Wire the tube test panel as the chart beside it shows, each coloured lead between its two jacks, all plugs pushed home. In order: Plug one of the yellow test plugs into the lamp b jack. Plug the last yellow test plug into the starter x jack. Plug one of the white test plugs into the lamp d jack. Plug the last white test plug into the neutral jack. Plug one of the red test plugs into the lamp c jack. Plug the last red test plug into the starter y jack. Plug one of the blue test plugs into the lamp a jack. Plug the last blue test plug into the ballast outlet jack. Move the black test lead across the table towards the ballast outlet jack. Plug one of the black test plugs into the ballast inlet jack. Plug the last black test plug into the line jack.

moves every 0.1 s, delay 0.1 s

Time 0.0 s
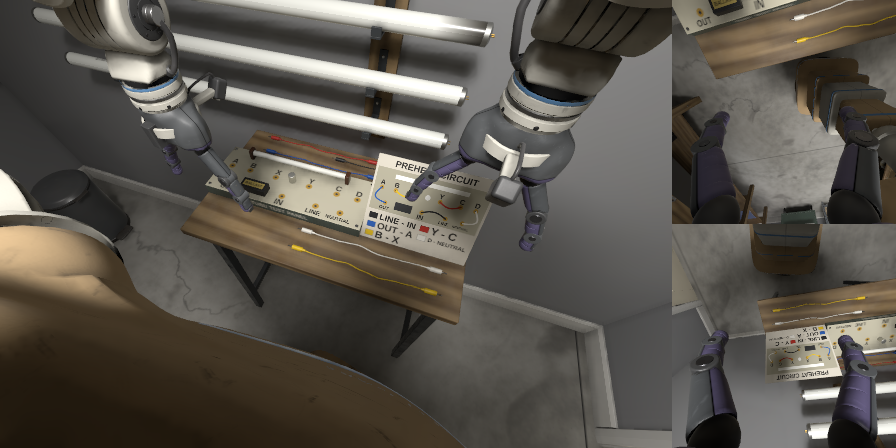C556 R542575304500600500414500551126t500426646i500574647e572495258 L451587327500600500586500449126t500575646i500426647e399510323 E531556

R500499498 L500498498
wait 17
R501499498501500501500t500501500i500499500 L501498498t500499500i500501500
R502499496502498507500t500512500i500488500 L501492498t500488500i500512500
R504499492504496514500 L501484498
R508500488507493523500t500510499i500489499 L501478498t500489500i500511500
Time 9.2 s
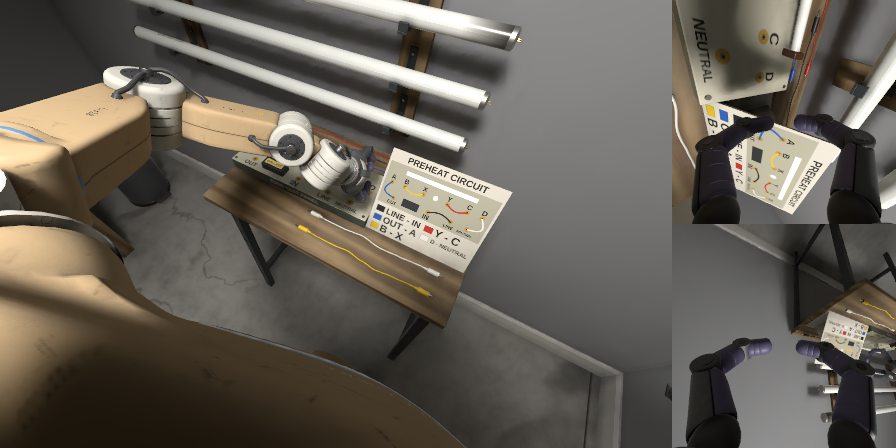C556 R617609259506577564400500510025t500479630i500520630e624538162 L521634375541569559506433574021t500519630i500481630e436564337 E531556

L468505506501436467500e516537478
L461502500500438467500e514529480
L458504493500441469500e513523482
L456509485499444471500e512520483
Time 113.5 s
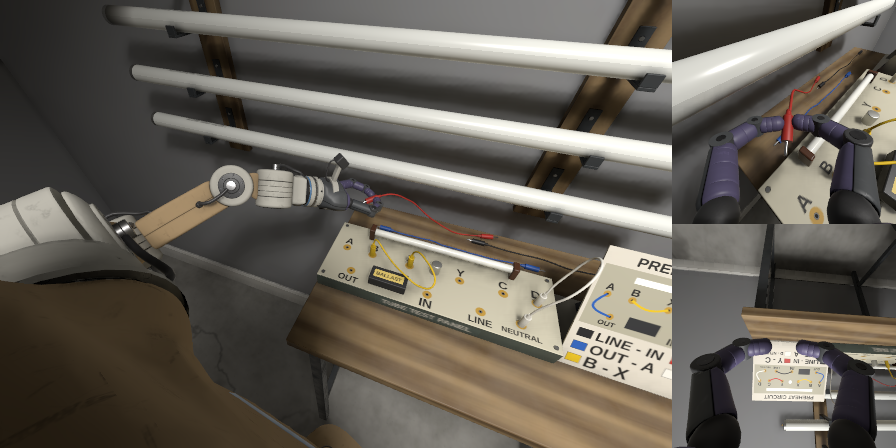C544 R618612228521577561405500532025t500479630i500521631e606536134 L523601376587535535538499407006t500516630i500493629e415586324 E544544

L502459492503506492500t500485489i500520486
L504456496503506490500t500486490i500518488
L505453498504507489500t500490493i500513493
L505454500504507490500t500492494i500509495
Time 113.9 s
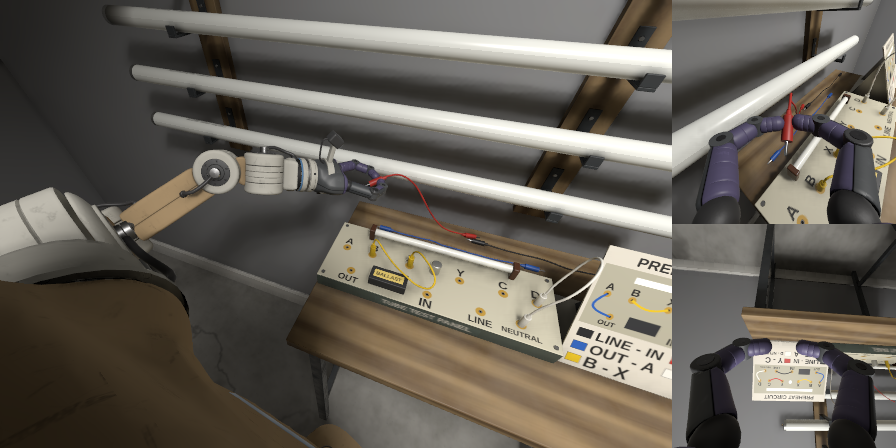C544 R618612228521577561405500532025t500479630i500521631e606536134 L524585372592524530531499405007t500516630i500493629e413583325 E544544

L504461500503506491500
L502472500502504493500
L501485499
hold
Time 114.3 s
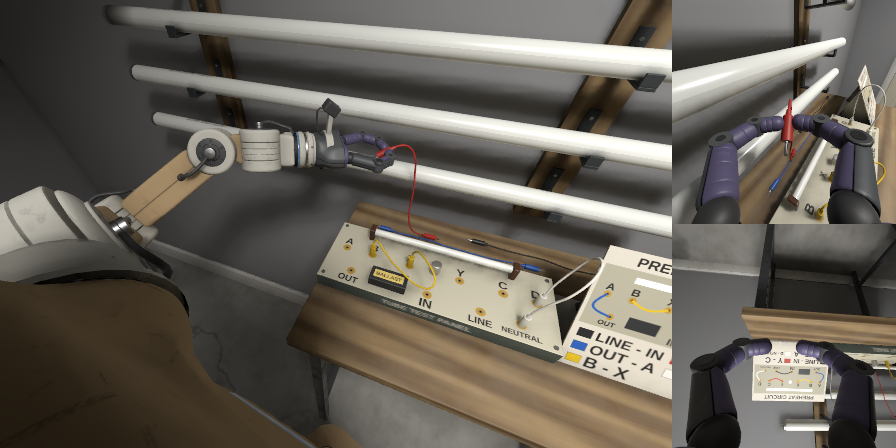C544 R618612228521577561405500532025t500479630i500521631e606536134 L526569372597512523523500403007t500516630i500493629e414581328 E544544

hold
hold
hold
hold
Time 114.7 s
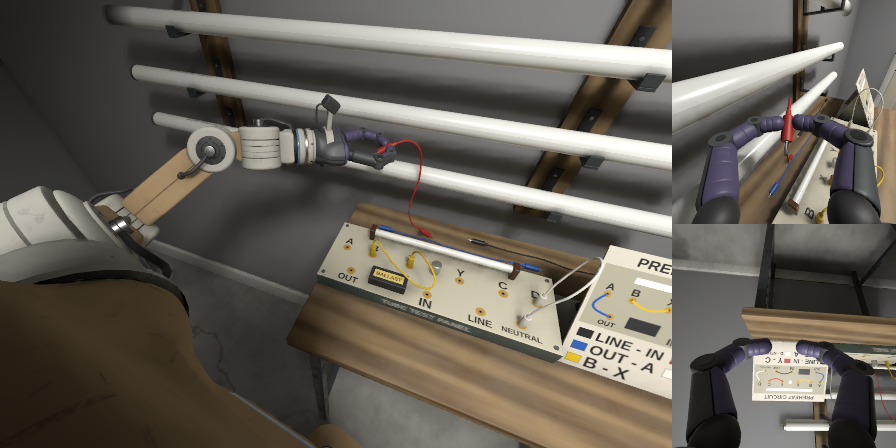C544 R618612228521577561405500532025t500479630i500521631e606536134 L526568372597511523523500403007t500516630i500493629e415581329 E544544

R499498499 L499498499
R499494499e501496501 L499494499e501496500
R499488500e501490501 L499487499e502492500
R499481500e501483501 L499480500e504486499
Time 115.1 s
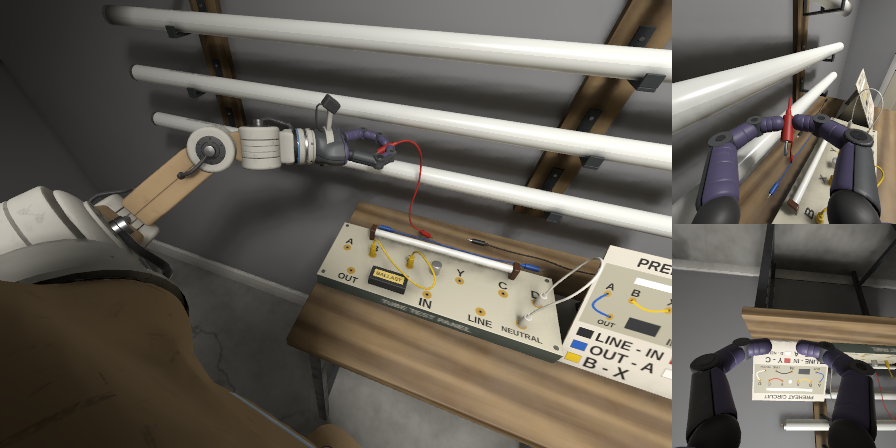C544 R618612228521577561405500532025t500479630i500521631e606536134 L526568372597511523523500403007t500516630i500493629e415581329 E544544

R499477499e500479500 L499476499e504482499
R500471499e499475499 L499471499e504478500
R500470499e499475500 L499470499e503477501
R499473499e500477500 L499473500e503478501
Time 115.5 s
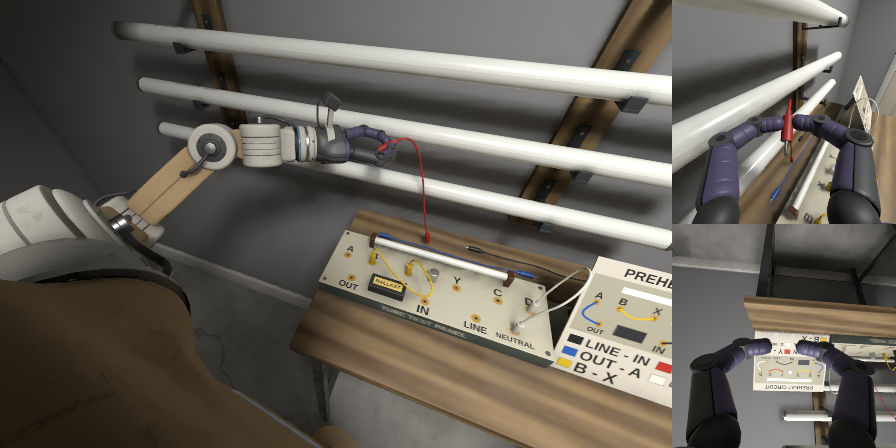C544 R619611229521577561405500532025t500479630i500521631e606536134 L527567373597511523523500403007t500516630i500493629e417582329 E544544

R499477500e500480500 L499477500e503480500
R499478500e500480500 L499477499e502481499
R499477499e500480500 L499477499e502480499
R499475499e500478500 L499474499e502478500
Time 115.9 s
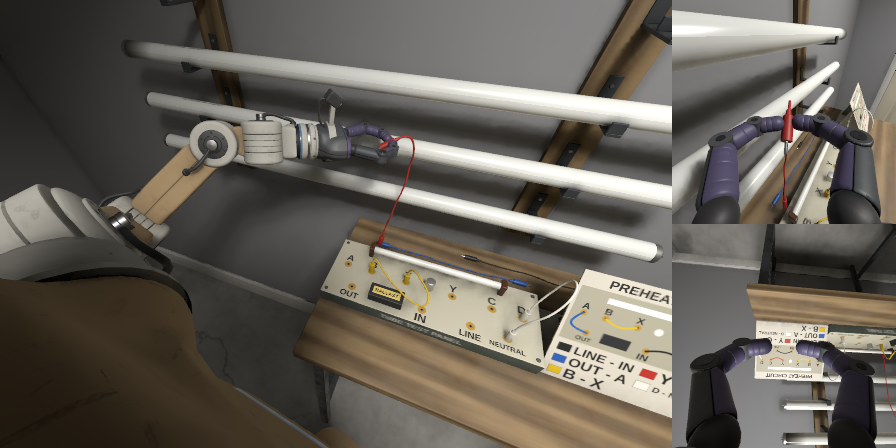C544 R619611229521577561405500532025t500479630i500521631e607535135 L527566373597511523523500403007t500516630i500493629e418583330 E544544

R499476499e500479500 L499476499e502479500
R500478499e500480500 L499477499e503480500
R500478499e500480500 L499478499e503481499
R499477499e501479501 L500477499e503480499
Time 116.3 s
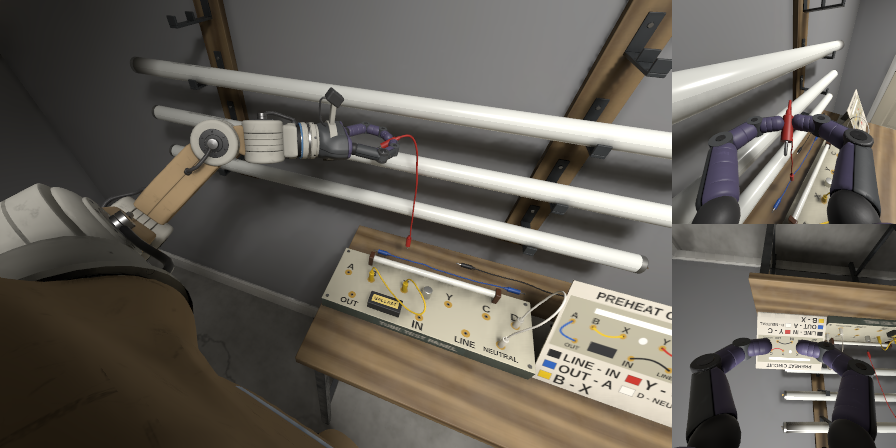C544 R620610230521577561405500532025t500479630i500521631e607536135 L527566374597511523523500403007t500516630i500493629e419583330 E544544

R499476499e501478501 L500477499e503479499
R499479499e501479501 L499479499e503480498
R500483499e501483501 L499483500e502483497
R499491499e501491501 L499491499e502492498
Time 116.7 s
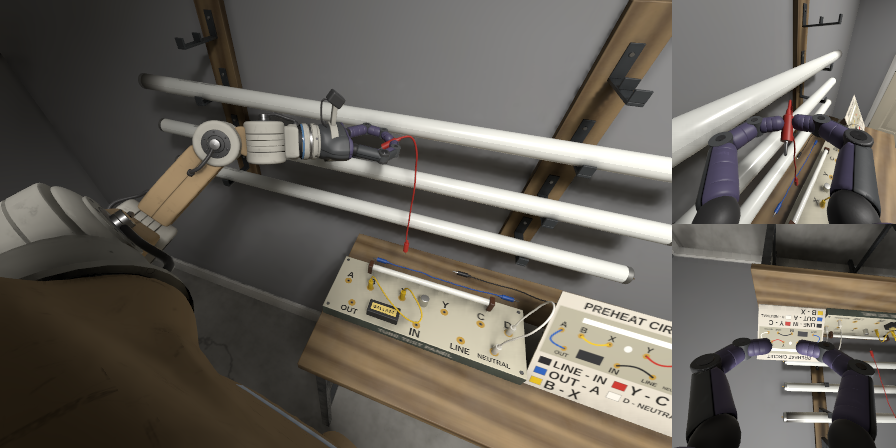C544 R620611230521577561405500532025t500479630i500521631e607536135 L528567374597511523523500403007t500516630i500493629e420585329 E544544

Re501497501 Li500509496
hold
hold
hold
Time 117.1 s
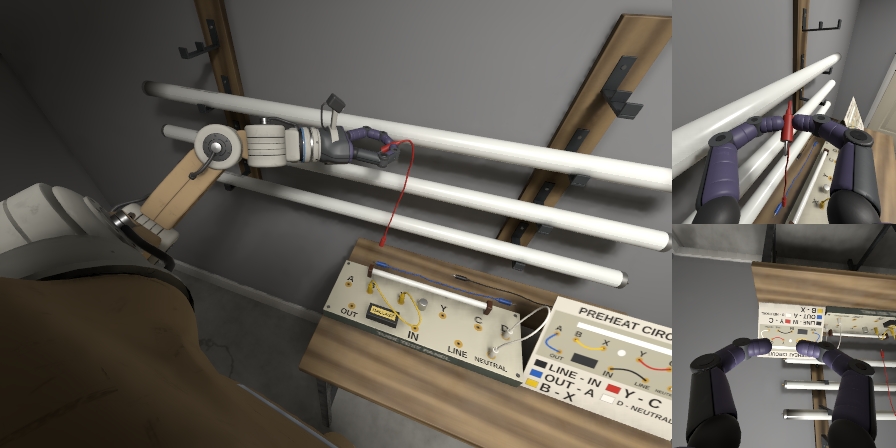C544 R620613230521577561405500532025t500479630i500521631e608536136 L528569374597511523523500403007t500516630i500493629e421586329 E544544

hold
hold
hold
hold
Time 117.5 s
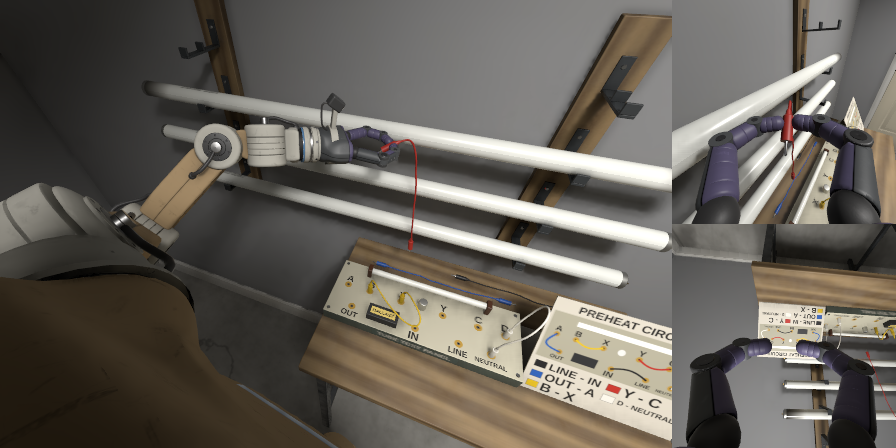C544 R620613230521577561405500532025t500479630i500521631e608536136 L528568374597511523523500403007t500516630i500493629e421586329 E544544

hold
hold
hold
hold
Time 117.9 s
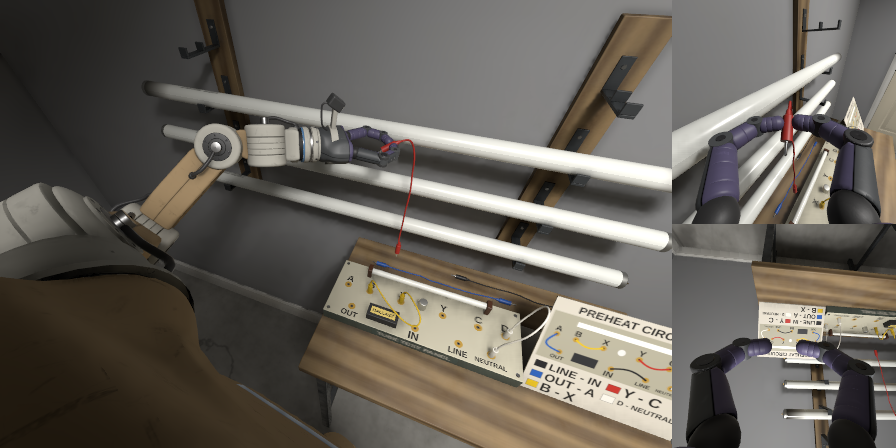C544 R620612230521577561405500532025t500479630i500521631e608536136 L528568374597511523523500403007t500516630i500493629e421586329 E544544

hold
hold
hold
L499494498500500498500
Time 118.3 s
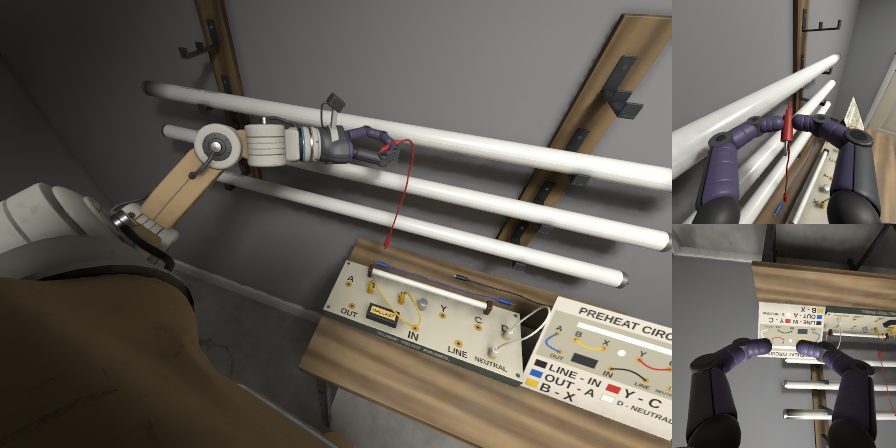C544 R620612230521577561405500532025t500479630i500521631e608536136 L528568374597511523523500403007t500516630i500493629e421586329 E544544

L500490496501501496500
L501484494501502494500
L502479493501503493500
L503473490502503490500
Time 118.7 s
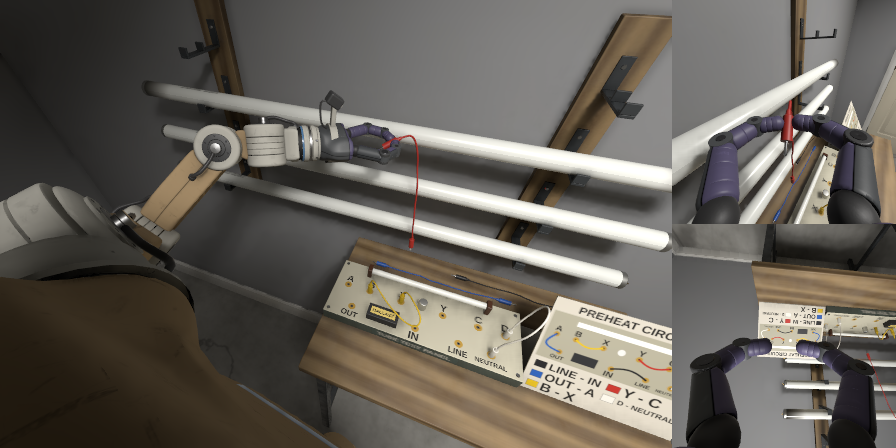C544 R620612230521577561405500532025t500479630i500521631e608536136 L528565373597506522522500402007t500516630i500492629e421586328 E544544

L505469487502504488500
L508467483502505488500
L511466480502506488500
L514469477502506489500
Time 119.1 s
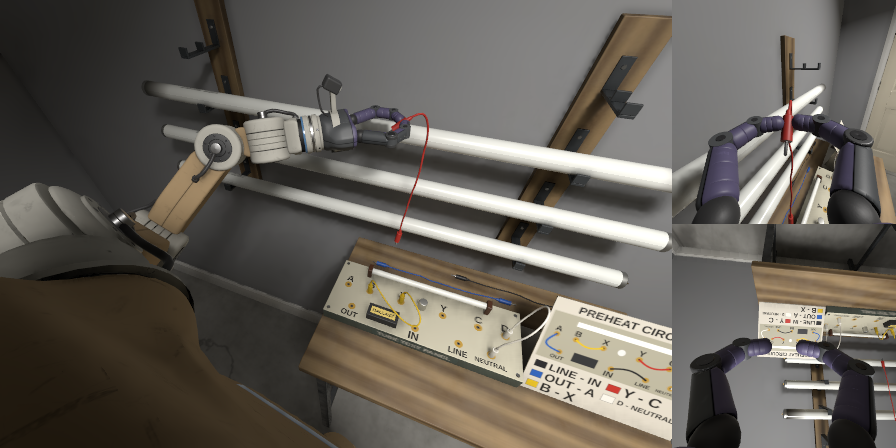C544 R620612230521577561405500532025t500479630i500521631e608536136 L531553368598491516516499401007t500516630i500492629e425589328 E544544

L516473474501507490500
L520477470500507492500
L525480466500508493500
L530483462501509495500
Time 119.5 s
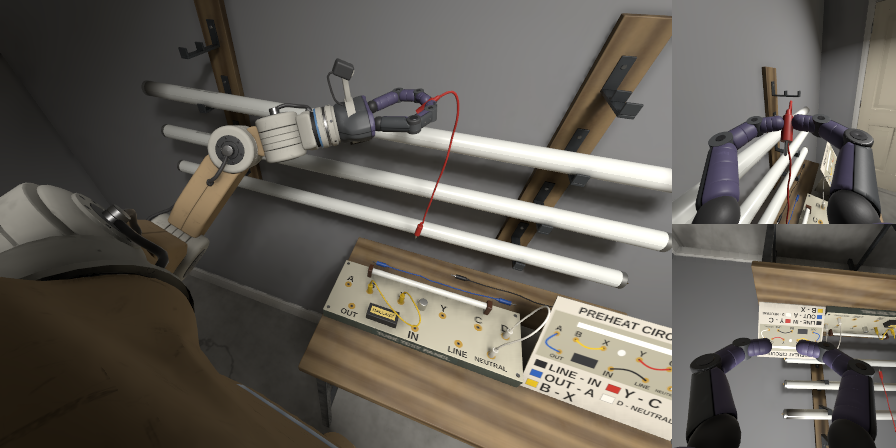C544 R620612230521577561405500532025t500479630i500521631e608536136 L538542358597478507507499400007t500516630i500492629e433591329 E544544

L533486459501510496500
L534489458501509498500t500490493i500511495
L534492457500509498500t500488492i500513493
L534495458500509499500t500487491i500516491
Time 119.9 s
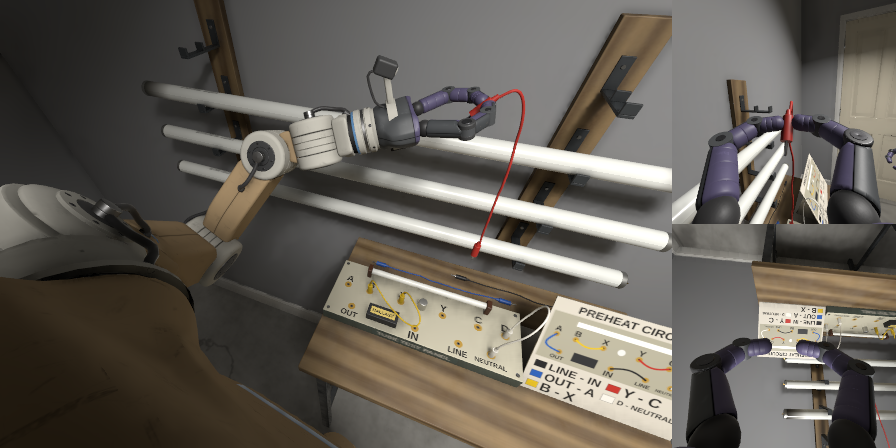C544 R620613230521577561405500532025t500479630i500521631e607536136 L551536342596472495494500400007t500516630i500492630e447593330 E544544

L534497459500509499500t500485489i500518489
R499498500 L535500459501509500500t500484488i500520487
L535503460501509500500t500483488i500521486
L535505460500509501500
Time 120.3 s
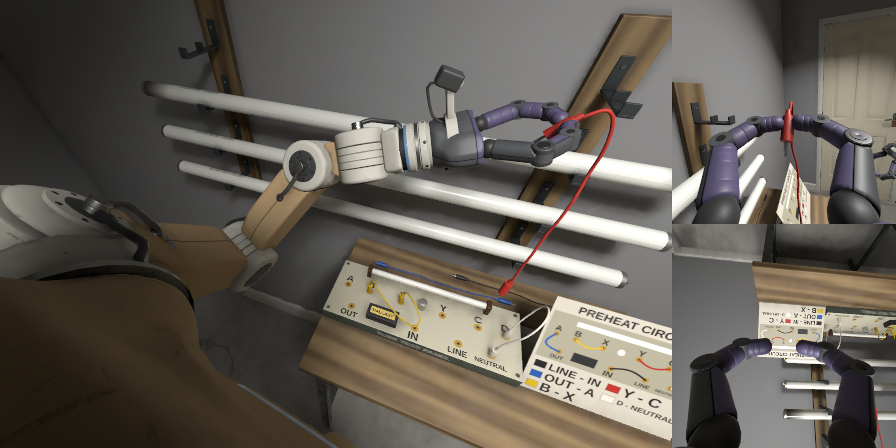C544 R620613230521577561405500532025t500479630i500521631e607536136 L566535324594471482482500402007t500516630i500492629e462594328 E544544

L535507460500508501500
L533511461501508502500
L533514463502508503500
L530517465502507504500
